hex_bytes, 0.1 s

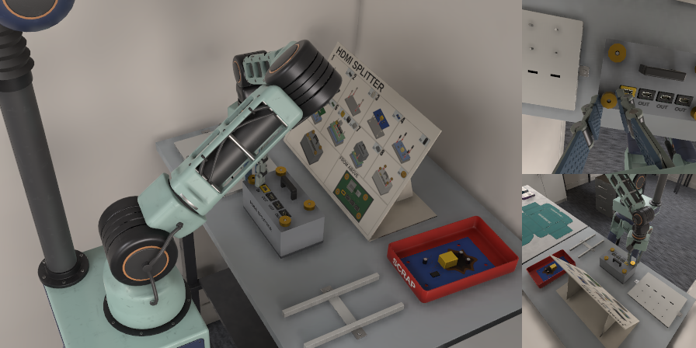R -20 1008 1203, 0 100 1, 78 1 -62, 25. Base. Camera 1970, 0 64 77, 100 0 0

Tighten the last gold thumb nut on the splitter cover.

8067F68027E0805AC9DD6800800800
